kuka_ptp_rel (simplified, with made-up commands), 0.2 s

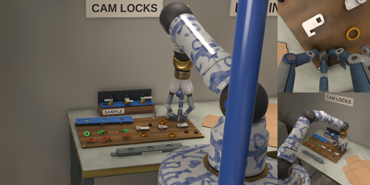R joints 1 59 -41 80 43 56 -67, 558 -237 21, 0 0 -100, 97 26 0, 24, tips 0 -20 146, 17 10 147, -17 10 147. Torso joints 531. Base. Camera -553 733 621, 77 -54 -33, -56 -83 3

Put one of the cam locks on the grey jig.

GRIP(16.9)
SET_thumb({thumb_x 0.0, thumb_y 2.7, thumb_z 0.0})
SET_index({index_x -2.1, index_y -2.1, index_z 0.1})
SET_middle({middle_x 2.1, middle_y -2.1, middle_z 0.1})
